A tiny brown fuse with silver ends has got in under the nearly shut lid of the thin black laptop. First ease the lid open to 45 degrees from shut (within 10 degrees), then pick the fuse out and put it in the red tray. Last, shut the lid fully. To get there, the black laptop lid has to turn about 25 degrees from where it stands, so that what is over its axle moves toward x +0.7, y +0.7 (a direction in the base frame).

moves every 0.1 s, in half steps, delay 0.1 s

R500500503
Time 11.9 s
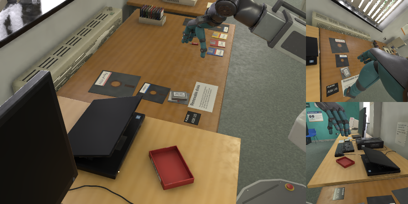C537 R550622498500600500452500588093t515490622i521603619m504605623r487605619l472601598e590581472

Rt500498500i500502499
Rt500491498i500510495m500506497r500503499
Rt499482493i500519489m500511493r500507496l499506496
Rt500478487i500522484m500518488r500519487l498513490
Rt501481485i500520483m500518486r500521485l497519482
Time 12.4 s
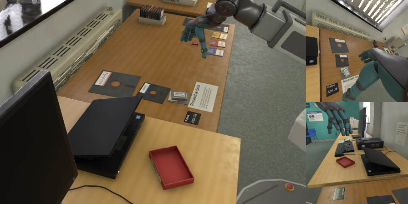C537 R550622498500600500452500588093t514474617i521620610m504615617r487613616l471607595e590581472

Rt499490490i500510490r500517486l497517482
Rt500496494i500504494m500510490r500507493
Rt500498497m500506494r500505494
Rt501499499i500498501m500502499r500501499l501500500
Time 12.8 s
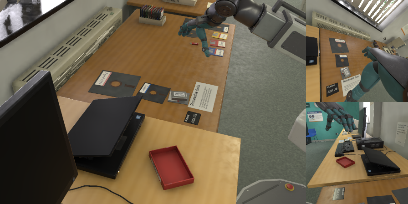C537 R550622498500600500452500588093t515463605i521630599m504631604r487629602l468623577e590581472

R499504499499494501500t500503502i500493507m500494506r500496504l502496505
R495512491498486504500t500507504i500490509m500490509r500491509l503493509
R489518485498478507500t500509508i500488510m500488510r500489510l503491510
R488522481497474508500t500511509i500488509m500488509r500488509l502492509
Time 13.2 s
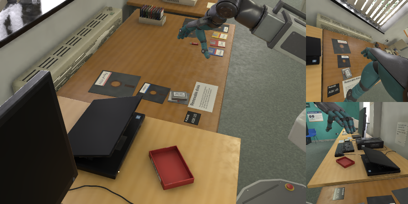C537 R549624497498600500446499584093t515467608i521623606m504624610r487625607l470619584e591582472

R485526478497470508500t500512508i500488508m500489508r500488508l501491508
R483534472497466511500t500511506i500489508m500489508r500488507l500491508
R476536471498464515500t500509504i500489506m500489506r500489506l500490508
R470536471497464517500t500506502i500489505m500488504r500489504l500490507
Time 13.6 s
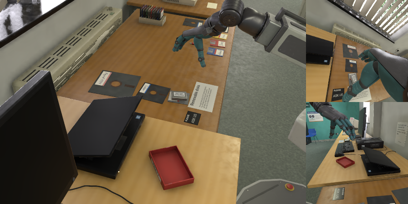C537 R545630491492600497429496570093t515481618i521609616m504611620r487610617l471608594e595588471

R463534472498464518500t500504501i500489504m500488501r500489502l501491505
R457536472498466518500t500505502i500491503m500489500r500489500l501492504
R456536470499468520500t500508503i500494502m500489500r500490500l501493503
R456538470499472520500t500509502i500494501m500489500r500490500l500497502
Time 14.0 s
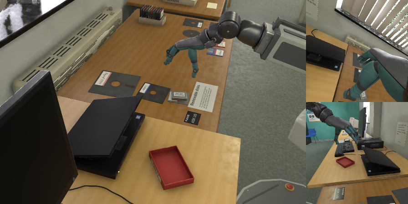C537 R536637484481598493414487550093t515488621i521596621m504596623r488596620l472597601e596597472

R459540467499474520500t500510501i500493502m500489501r500489500
R462544467501476521500t500509500i500491501m500489500r500489500
R466546466501478521500t500510500i500490501m500489500r500489500l500498501
R469546466501480521500t500510500i500489501m500489500r500489500l500495502
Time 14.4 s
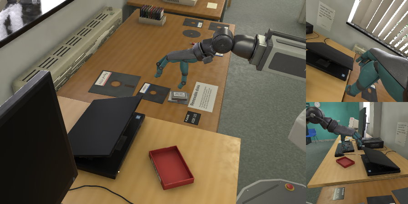C537 R527647476468594489409473532068t515501622i521586623m504581623r488582620l472594602e594611472

R470546465501484521500t500511500i500489500m500488500r500489500l500492503
R474546464503486521500t500511500i500490500m500488500r500489500l500490503
R479546462503488521500t500510500i500494500m500488500r500489500l500491503
R483546461502490520500t500510500i500495500m500489500r500489500l501491502
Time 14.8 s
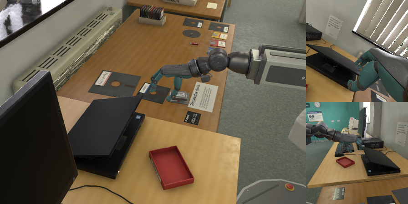C537 R520656468455589487412458521042t515513622i521574623m504567623r488569620l472584606e593623468

R486546461504494519500t500509500i500493500m500494500r500491500l501493502
R489546461505496517500t500509500i500490500m500494500r500494500l500491501
R492544461505498517500t500509500i500489499r500495500l500491501
R497540462505500517500t500510500l500490501
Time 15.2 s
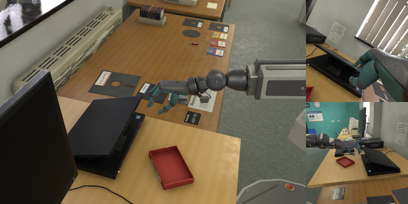C537 R517665460445583489417447517023t515524622i521564623m504559623r488559620l472574608e593636462

R501538466506502516500t500511500i500494499l500489500
R503536470508504514500t500511500l500489500
R494538473509506513500t500506500i500497500l500494500
R481540479511510512500t500503499i499500500l500496500
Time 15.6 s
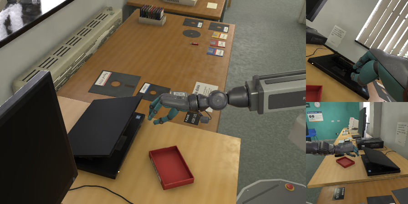C537 R516673453436577495424437515008t515536623i521558622m504558623r488557620l472561608e594646455

R472542485510512510500t501508497i500495499m500497499
R469540490510512507500t500502500i500499500m500499500
R469538493511514506500
R468536497511514506500t499498501m500501500
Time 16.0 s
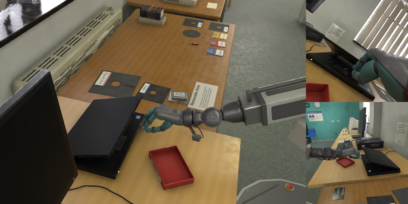C537 R510681450431572507429431517002t516539622i521556621m504556623r488557620l472560608e588656447

R473534500510514505500
R477526502506512503500
R483520502504510502500
R484516504506508500500
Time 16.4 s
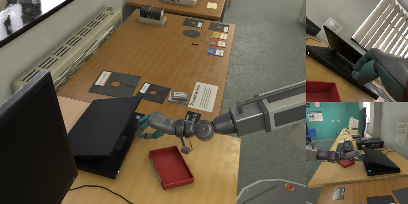C537 R505687451431570517433429519004t515538622i521557622m504557623r488557620l472560608e582663443

R490510504
hold
R500500503
hold
hold
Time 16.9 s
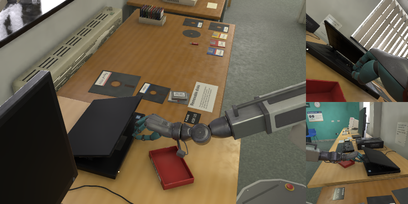C537 R503689451431570520433428519004t515538622i521557622m504557623r488557620l472560608e581664442

hold
hold
R500496503
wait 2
R500500503
R496502504
R487502507
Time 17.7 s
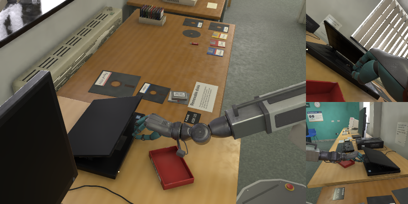C537 R503689451431570520433428519004t515538622i521557622m504557623r488557620l472560608e580664442

R471502510
R460504513
R463508513
R473510512t500498500i500502500m500502500r500502500l500502500
